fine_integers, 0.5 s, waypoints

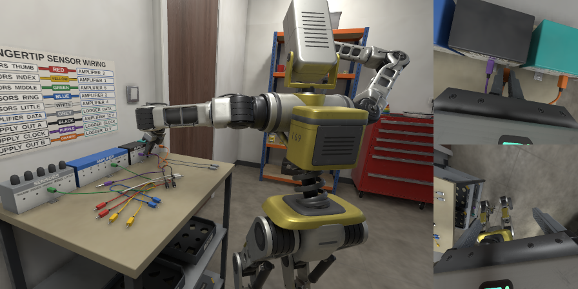R 290 -180 352, 0 0 -100, 0 -100 0, 110. L 492 550 49, 26 39 -88, 83 -55 0, 12. Base. Camera -596 425 388, 94 -20 -27, -20 -98 4
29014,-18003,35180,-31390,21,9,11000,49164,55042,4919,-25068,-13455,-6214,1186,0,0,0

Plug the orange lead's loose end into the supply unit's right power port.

29021,-18002,35174,-31391,20,10,11000,49883,56112,5001,-25057,-13452,-6243,0,-2,-7,-1
